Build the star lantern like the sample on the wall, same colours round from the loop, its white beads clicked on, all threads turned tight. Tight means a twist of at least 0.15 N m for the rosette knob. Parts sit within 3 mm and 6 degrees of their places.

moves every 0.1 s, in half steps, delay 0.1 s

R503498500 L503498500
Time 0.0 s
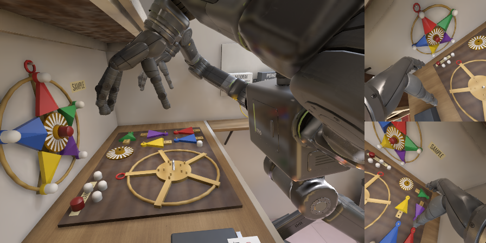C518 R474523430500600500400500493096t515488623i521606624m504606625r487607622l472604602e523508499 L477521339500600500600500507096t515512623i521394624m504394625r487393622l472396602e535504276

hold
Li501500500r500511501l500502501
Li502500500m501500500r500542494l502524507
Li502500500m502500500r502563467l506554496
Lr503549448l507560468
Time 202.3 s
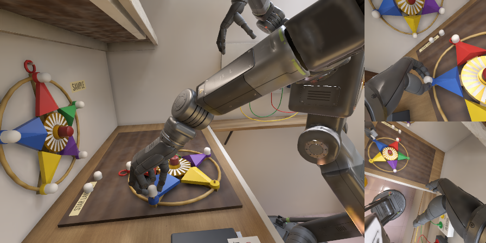C518 R554486435540591493411540523096t515488623i521606624m504606625r487607622l472604602e607457490 L479574341500600500599500511016t516470625i524438625m506438625r490457556l478458551e558485303

L499510502
L499508502
L500506503
L500504503
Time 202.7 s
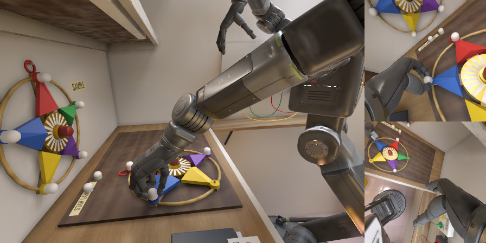C518 R554486435540591493411540523096t515488623i521606624m504606625r487607622l472604602e607457490 L479576341500600500599500511016t516470625i524438625m506438625r490457556l478458551e557486303

hold
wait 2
L502500504t500493498i499502499m500504498
L502498504t500499500i500500501m500501500
Lt500501500i500499500m500499500
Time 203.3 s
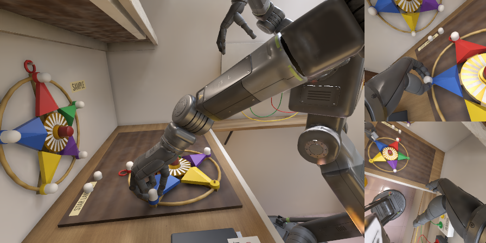C518 R554486435540591493411540523096t515488623i521606624m504606625r487607622l472604602e607457489 L479577341500600500599500511017t516470625i524438625m506438625r490457556l478458551e557486303

Lt500501500i500499500m500499500
Lt500502500i500498500m500498500
L500496503t500503500i500497500m500497500
L500488503t500504500i500495500m500495500r500502503l500501501
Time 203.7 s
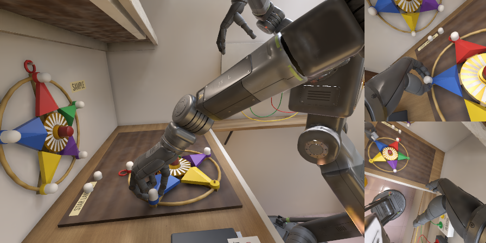C518 R554486435540591493411540523096t515488623i521606624m504606625r487607622l472604602e607457489 L479576341500600500599500511021t516472625i524436625m506436625r490457556l478458551e557486303

L500480503t499503500r500503504l501502505
L502476501r500502506l500501504
L502476501l500501503
Ll500500502
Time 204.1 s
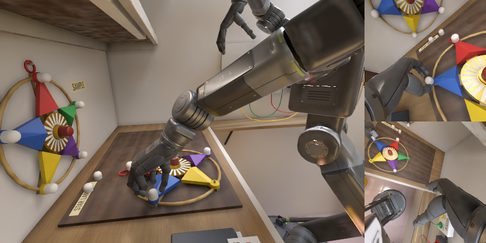C518 R554486435540591493411540523096t515488623i521606624m504606625r487607622l472604602e607457490 L479574342500600500599500510029t515476625i524431625m506431625r490460560l478460555e558485303

L500492503r500500502
Lr500500502l501500502
Lr500500502
Lr500500502l500500502
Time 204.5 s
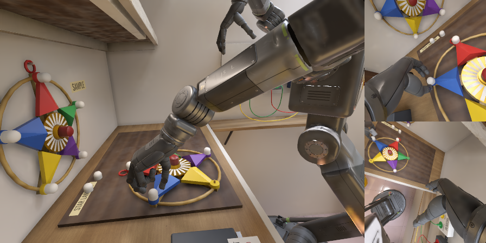C518 R554486435540591493411540523096t515488623i521606624m504606625r487607622l472604602e607457490 L479572341500600500599500510029t515476625i524431625m506431625r490460564l479460558e559484303

Lt500492499i500505500m500505500r500500502
Lt500487499i500511500m500511500
Lt500493499i500507500m500506500
Lt501488497i499505498m500505498r500500499
Lt500501500i500502500m500502500r500500499
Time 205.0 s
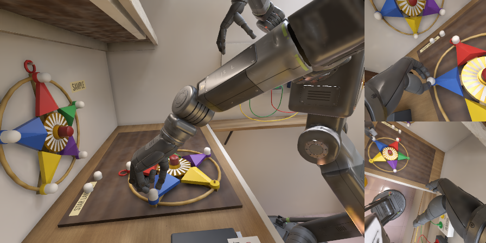C518 R554486435540591493411540523096t515488623i521606624m504606625r487607622l472604602e607457490 L479572341500600500599500511011t515466624i524440625m506439625r490460566l478460559e559484303

Lt499500501i500503501m500503501r500500501
Lt499501502i500502501r500500501
Lt501485495i498507497m500507497r500500499l501500499
Lt500499500i500501500m500501500r500500499l501501500
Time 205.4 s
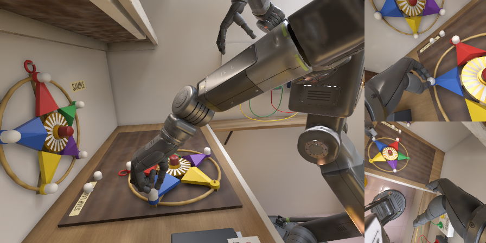C518 R554486435540591493411540523096t515488623i521606624m504606625r487607622l472604602e607457490 L479572341500600500599500511007t515465624i524443626m506442626r490460566l478460559e559484303

hold
Lr500500501
L499498504502500501500
L497500503
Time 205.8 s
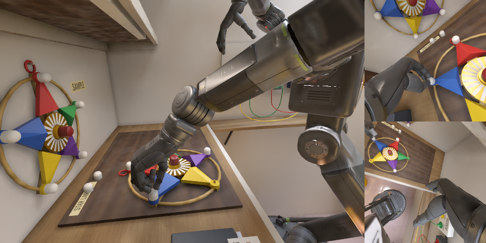C518 R554486435540591493411540523096t515488623i521606624m504606625r487607622l472604602e607457490 L479572341500600500599500511004t515463624i524444626m506444625r490460566l479461559e559484303

L499504502
L500506503
L500508503
L502510504
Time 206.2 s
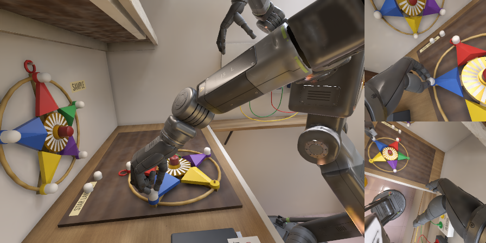C518 R554486435540591493411540523096t515488623i521606624m504606625r487607622l472604602e607457490 L479573341500600500599500511005t515463624i524443626m506444625r490460566l479461559e559485303

L502514504
L502518504
L502520504m501498502
L505522504t500499500
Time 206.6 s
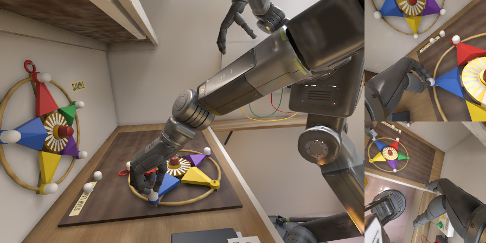C518 R555486435540592493411540523096t515488623i521606624m504606625r487607622l472604602e607457489 L479573341499600500599501511005t515464624i524443626m506445624r490460566l479461559e558485303

L505526504m501497503
L505532504t500498500m500496503
L505536504m500496504
L496500502500500500500
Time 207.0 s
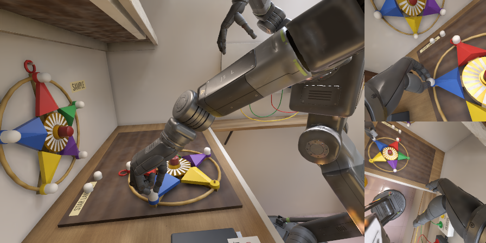C518 R555486435540592493411540522096t515488623i521606624m504606625r487607622l472604602e607457489 L479574341498600500599502511005t515464625i524443626m506445623r490460566l479461559e558486303

Lm501495505
Lt501498500
L502502501m500501499
hold
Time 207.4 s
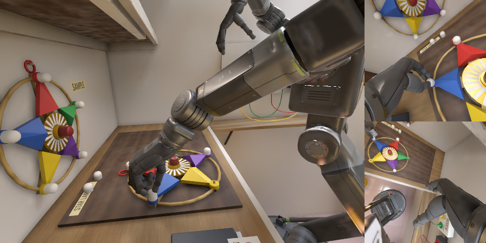C518 R554486435540591493411540523096t515488623i521606624m504606625r487607622l472604602e607457489 L478573341498600500599502511008t514465625i524443626m507440628r490460566l479461559e558485303

Lt501496499m500502498
L499502502t501499499i500498500m500500499
L497494503t501506499i500492500m500494500
L495484506498498499500t501513499i500487500m500488500
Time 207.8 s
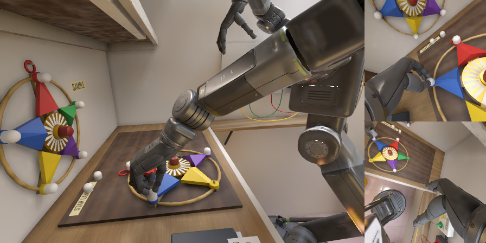C518 R554486435540592493411540523096t515488623i521606624m504606625r487607622l472604602e607457489 L478573341498600500599502511005t515463625i524443626m507442625r490460566l479461559e558485303

L482474516498490499500t501515499i500489500m500489500
L464470528500482500500t500509500
L436476543500468500500t499503501
L412484557500456500500
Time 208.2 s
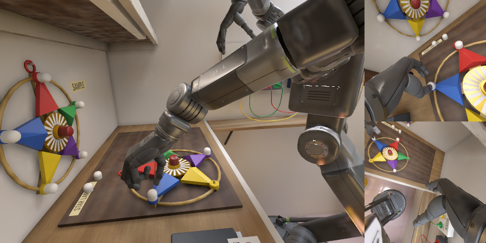C518 R554486435540591493411540523096t515488623i521606624m504606625r487607622l472604602e607457489 L475570344498600500599502517032t516477623i524430626m507430625r490460566l479461559e555486304

L393492568498448499500
L384498573498444499500t500499500
L383504575500442500500
L387508576500442500500
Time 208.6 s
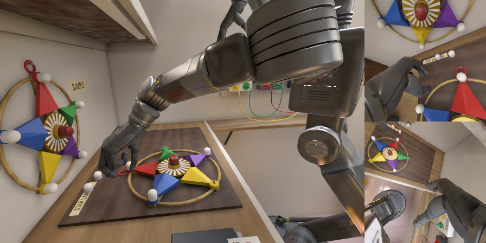C518 R554486435540591493411540523096t515488623i521606624m504606625r487607622l472604602e607457489 L455568355500600500587501548032t515477625i524430626m507430625r490460566l479461559e533498316

L402514567500448500500
L419520555499456502500e426550626
L444520537499470502500
L464512522499482502500
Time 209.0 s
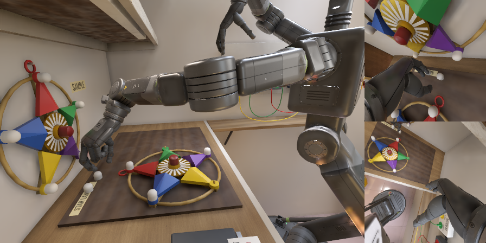C518 R554486436540591493411540522096t515488623i521606624m504606625r487607622l472604602e607457490 L434571369501600500565499576032t515477624i524430626m507430625r490460566l479461559e513512340

L485506506499492502500
hold
hold
hold
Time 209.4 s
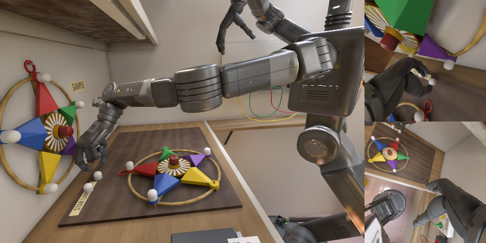C518 R554486436540591493411540522096t515488623i521606624m504606625r487607622l472604602e607457490 L429573372501600500558500581032t515477624i524430626m507430625r490460566l479461559e510514349

hold
hold
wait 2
L503496497
hold
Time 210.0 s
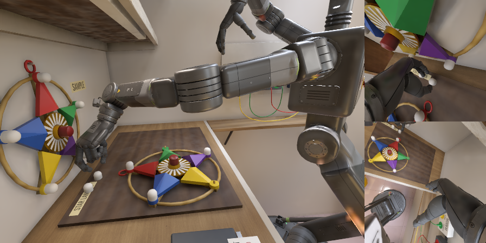C518 R554486436540591493411540523096t515488623i521606624m504606625r487607622l472604602e607457490 L429573372500600500558500581032t515477624i524430626m507430625r490460566l479461559e510514348

L503496500
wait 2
L502502501
L502510501
L503520500
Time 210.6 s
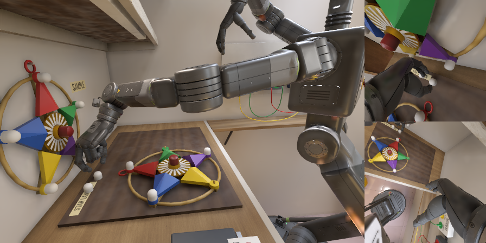C518 R554486436540591493411540523096t515488623i521606624m504606625r487607622l472604602e607457490 L429573371500600500558500581032t515477624i524430626m507430625r490460566l479461559e510514348

L504528501
L504528501
L503524503
L502516501
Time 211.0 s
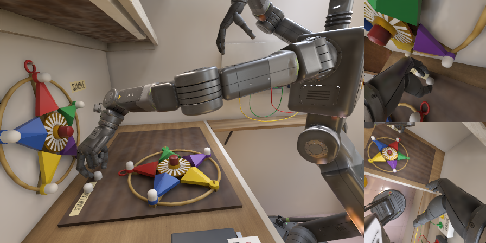C518 R554486436540591493411540523096t515488623i521606624m504606625r487607622l472604602e607457490 L429579371500600500558500581032t515477624i524430626m507430625r490460566l479461559e510516349

L502510501
hold
hold
hold
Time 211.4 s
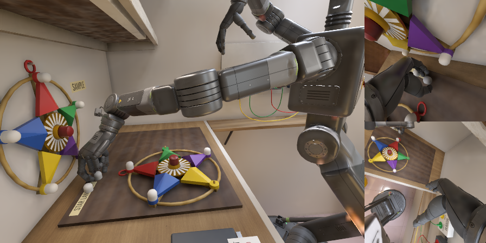C518 R554486436540591493411540522096t515488623i521606624m504606625r487607622l472604602e607457490 L429582372500600500558500581032t515477624i524430626m507430625r490460566l479461559e510517350

Lt500495500i500506500m500505500
hold
L503496500t500495500i500506500m500506500
Lt500496500i500506500m500506500
Lt500496500i500506500m500506500
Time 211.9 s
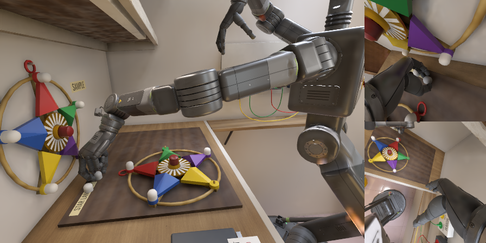C518 R554486436540591493411540523096t515488623i521606624m504606625r487607622l472604602e607457490 L429582372500600500558500581022t515472624i524436626m507435626r490460566l479461559e510517350

Lt500501500i500507500m500500499
Lt500496499i499502499m500502499
Lt501489497i499503498m499505498r500500498l500499499
Lt501487496i499503498r500500497l500500497
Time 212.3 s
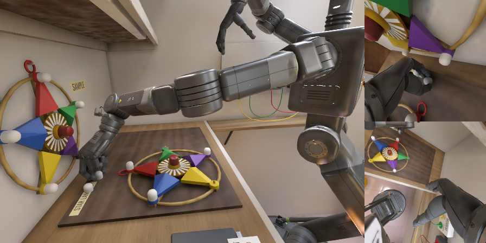C518 R554486436540591493411540523096t515488623i521606624m504606625r487607622l472604602e607457490 L429582372500600500558500581019t515473625i524441626m507437625r490460566l479461559e510517350

Lt501488497i499505498r500500497l501500497
L503494500m500506498r500500497l501500497
L502488501t501490498r500500497
L503474503r500500497l500500498
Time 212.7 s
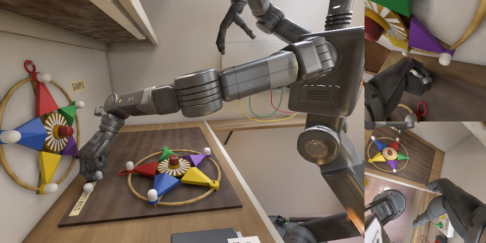C518 R554486436540591493411540523096t515488623i521606624m504606625r487607622l472604602e607457490 L429582372500600500558500581017t515470624i524440625m506438626r490460563l479461556e510517350

L508460506500502500500
L521448515500508500500t500489497r500500497l500499498
L541442528500516500500
L563446546500524500500
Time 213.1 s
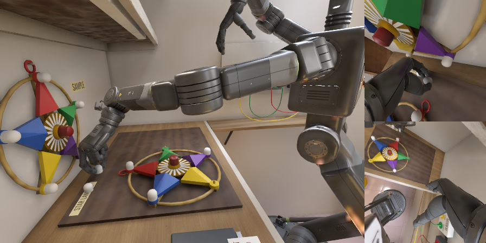C518 R554486436540591493411540522096t515488623i521606624m504606625r487607622l472604602e607457490 L431575373500600500560500580017t515471624i524440625m506438626r490460560l479461554e510515348

L585458564500534500500t501488496i499506498m500507497r500499498l500499498
L600474576500542500500t501487496
L611486583500546500500t501485496i499507498m500508497
L615496586501546498500r499498499l500499499
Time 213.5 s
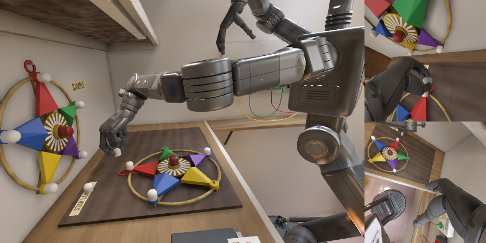C518 R554486436540591493411540522096t515488623i521606624m504606625r487607622l472604602e607457490 L446567384499600500576501565016t515471624i524440625m506438625r491460557l479459551e514511339

L615500586500546497500
L608504583500544497500m499508496e501496496
L597510577501542498500e496500507
L580518563501534498500e495506509
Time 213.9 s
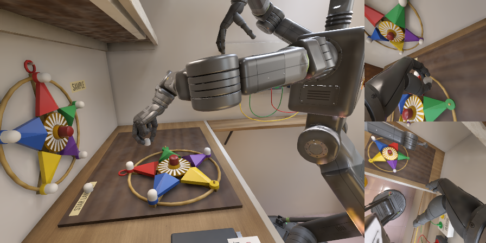C518 R554486436540591493411540523096t515488623i521606624m504606625r487607622l472604602e607457490 L468566401499600499592501539016t515470624i524440625m507438626r490458556l478458551e516510336

L559526545501524498500e495508509
L534528525501514498500
L514522511
L505514504
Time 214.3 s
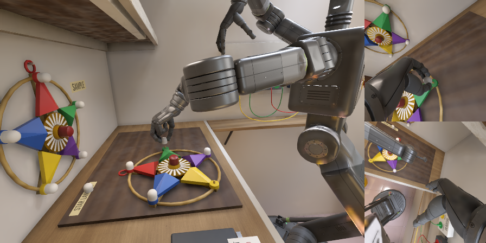C518 R554486436540591493411540522096t515488623i521606624m504606625r487607622l472604602e607457489 L480571410499600500598500521016t515470624i524440625m506438625r490458556l478458551e515511338

hold
hold
hold
L502498501
L500500503497500500500
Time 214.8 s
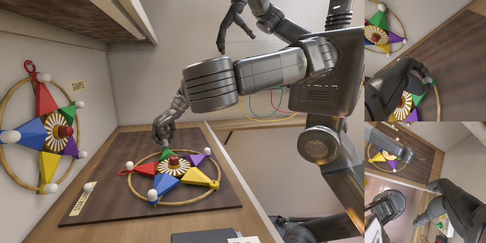C518 R554486435540591493411540523096t515488623i521606624m504606625r487607622l472604602e607457489 L480573411500600500598500520016t515470624i524440625m506438625r490458556l478458551e515512338

L499504502
L500508500
L501510498
L503510500
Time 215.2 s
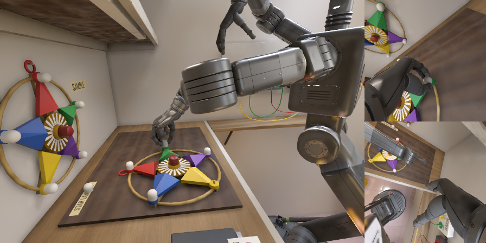C518 R554486436540591493411540523096t515488623i521606624m504606625r487607622l472604602e607457489 L480575411500600499598500520016t515470624i524440625m506438625r490458556l478458551e514512339

L502508501
L502508501
hold
L503502500
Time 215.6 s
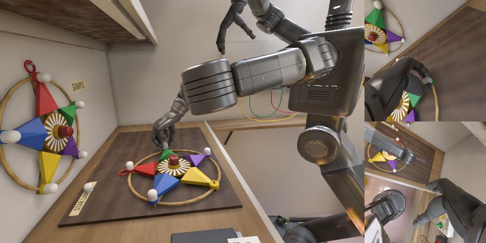C518 R554486436540591493411540523096t515488623i521606624m504606625r487607622l472604602e607457489 L480577411500600499598500520016t515471624i524441625m506439625r490458556l478458551e514513339

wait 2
L502498501t500493498i499503499m500504499
L502496501t500499500i500501500m500501500
Lt500501500i500499500m500499500
Lt500501500i500498500m500498500
Lt500501500i500497500m500498500
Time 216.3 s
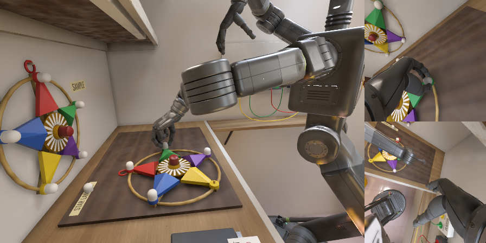C518 R554486435540591493411540523096t515488623i521606624m504606625r487607622l472604602e607457489 L480576411500600499598500521018t515472625i524440626m506438625r490458556l478458551e514513339

L503496500t500502500i500497500m500497500
L503488500t500504500i500493500m500495500r500500503l500501503
L503480500t500503500r500501504
L502474501t500501500r500503504l501502506
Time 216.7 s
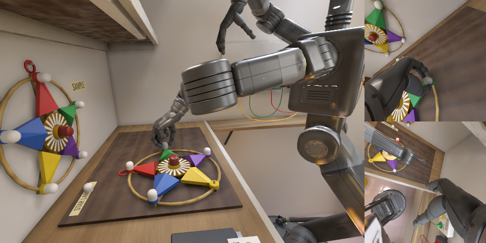C518 R554486436540591493411540523096t515488623i521606624m504606625r487607622l472604602e607457489 L480576411500600499598500520025t515475625i524435625m506434625r490458557l478458551e514513339

L502476501501500498500r500501505l500501503
L502482501t500499500r500500504l501502503
Lr500499503l501501503
Lr500500502
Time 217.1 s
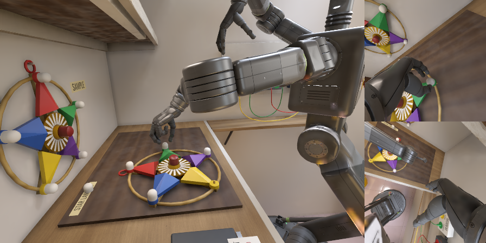C518 R554486436540591493411540523096t515488623i521606624m504606625r487607622l472604602e607457489 L480572411501600500598499520029t515476625i524431625m506431625r490460563l478460556e514512338

Lr500500502
Ll500500501
hold
hold
L502498501
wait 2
L502498501t500494500i500506500m500505500
Lt500488500i500512500m500511500
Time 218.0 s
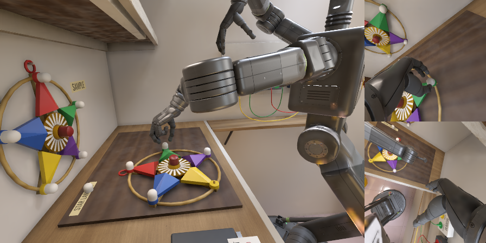C518 R554486436540591493411540523096t515488623i521606624m504606625r487607622l472604602e607457489 L480572411501600500598499520029t515475625i524431626m506431625r490460566l479461559e514512338

Lt500494498i499503499m500502499
Lt502479493i498510497m500510496r500500498l500499498
Lt500497500i500504500m500504500r500500501l500500501
Lt500503502i500502501m500502502r500500501l500500501
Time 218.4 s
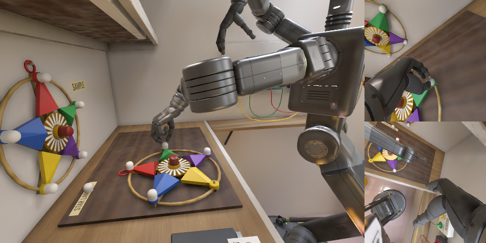C518 R554486436540591493411540523096t515488623i521606624m504606625r487607622l472604602e607457489 L480572411501600500598499520008t515463622i523440624m506439624r490459565l479461559e514512338

Lt499507503m500498502
Lt502485495i498508497m500508497r500500498l501500499
L503498500t500499500i500501500m500502500r500501500l501500500
L504498498500500503500t501493498i500504499m500504499r500500499l500500499
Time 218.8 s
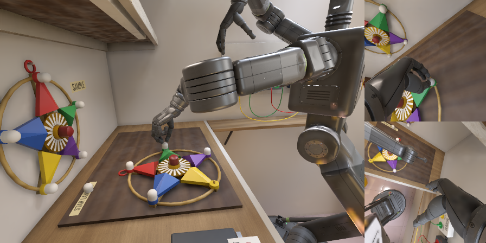C518 R554486436540591493411540523096t515488623i521606624m504606625r487607622l472604602e607457489 L480572411501600500598499520001t516460623i523444625m506443625r490459566l478461560e514512338

L504500498t499507502i501498501m500497501r500500501l500500501
L503504500i501498501
L502506501
L502508501
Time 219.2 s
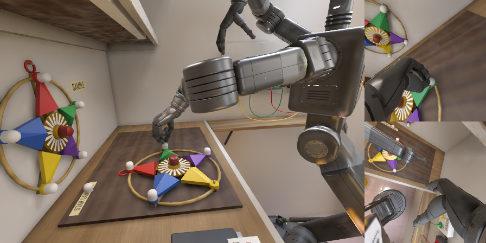C518 R554486435540591493411540523096t515488623i521606624m504606625r487607622l472604602e607457489 L480572410500600500598500520002t515461624i524444625m506444625r490460566l479461560e515512338

L503510500
L504512501m500499501
L504516501m500498502
L504520501
